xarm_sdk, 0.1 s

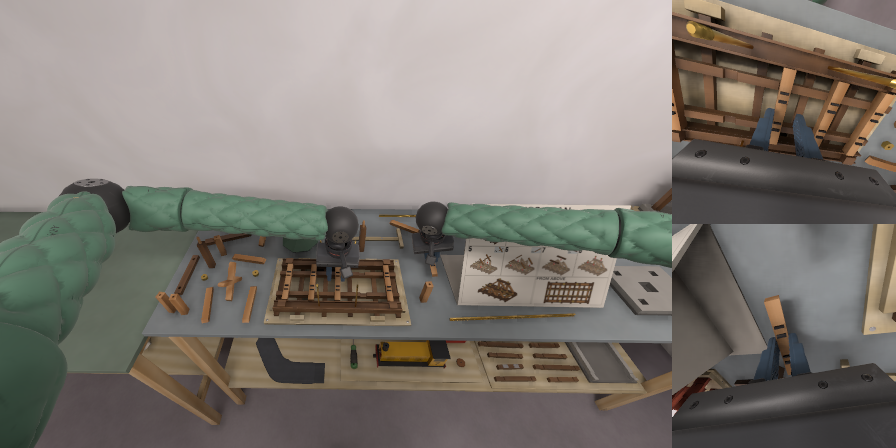R 700 -295 923, 13 -25 -96, 5 97 -24, 15. L 602 11 953, 0 5 -100, -1 100 5, 28. Base. Head 1 43. Camera 150 -2 1594, 72 2 -69, 3 -100 0
right.set_servo_cartesian([699.7, -294.8, 923.5, -165.7, 8.2, 179.2])
right.set_gripper_position(116)
left.set_servo_cartesian([602.1, 11.1, 952.5, 177.3, 0.0, -179.3])
left.set_gripper_position(216)
base.move(0.0, 0.0, 0.0)
head.move(1.4, 43.0)

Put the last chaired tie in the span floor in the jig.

right.set_servo_cartesian([691.3, -277.4, 968.8, -166.3, 8.1, 179.1])
right.set_gripper_position(0)
left.set_servo_cartesian([597.3, 41.9, 994.3, 177.8, -0.1, -179.3])
base.move(0.0, -0.1, 0.0)
head.move(1.3, 42.9)
